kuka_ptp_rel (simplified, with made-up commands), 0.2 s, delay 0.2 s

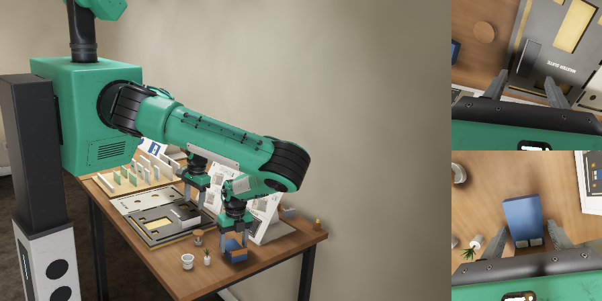R joints 66 65 -113 120 -126 59 -5, 373 -329 32, 0 0 -100, 95 -31 0, 72. L joints 75 0 -108 100 75 -78 107, 373 -113 112, -4 5 -100, -4 100 6, 66. Torso joints 766. Base. Camera -410 -1091 757, 65 68 -33, 73 -68 3

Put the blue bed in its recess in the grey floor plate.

R: PTP_REL {A1 -0.24, A2 0.05, A3 -0.01, A4 0.15, A5 -0.83, A6 -0.16, A7 0.52}
R: GRIP(47.8)
L: PTP_REL {A1 0.75, A2 -0.10, A3 3.09, A4 -4.35, A5 5.01, A6 -2.91, A7 1.85}
L: GRIP(68.3)
